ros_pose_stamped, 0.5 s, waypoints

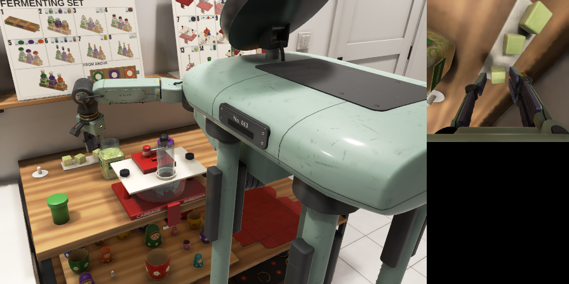R 789 242 47, 22 -12 -97, 86 50 14, 45. Base. Camera -376 470 632, 76 -48 -44, -52 -85 3
pose: {position: {x: 0.7890, y: 0.2424, z: 0.0475}, orientation: {x: 0.501, y: 0.856, z: 0.006, w: 0.125}}
gripper: {position: 0.0451}
base: {forward: 0.0000, left: 0.0000, turn_left: 0.000}

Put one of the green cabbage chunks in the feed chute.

pose: {position: {x: 0.7890, y: 0.2424, z: 0.0476}, orientation: {x: 0.503, y: 0.855, z: 0.006, w: 0.125}}
gripper: {position: 0.0007}
